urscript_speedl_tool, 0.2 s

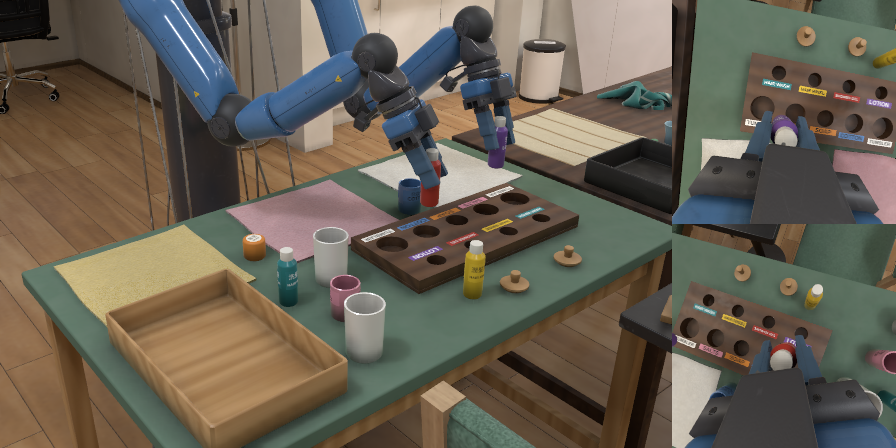R 163 528 1207, 46 87 -21, -41 0 -91, 33. L 311 540 1395, 24 91 -34, -81 0 -59, 34. Base. Camera 1458, 0 46 89, 100 1 0

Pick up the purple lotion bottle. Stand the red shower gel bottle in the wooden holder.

speedl(in_tool([0.024, -0.021, 0.038, 0.03, 0.00, -0.04]), a=5) # right
rq_move(181) # right
speedl(in_tool([0.000, 0.000, 0.000, 0.00, 0.00, 0.00]), a=5) # left
rq_move(179) # left
set_base([0.000, 0.000, 0.00])
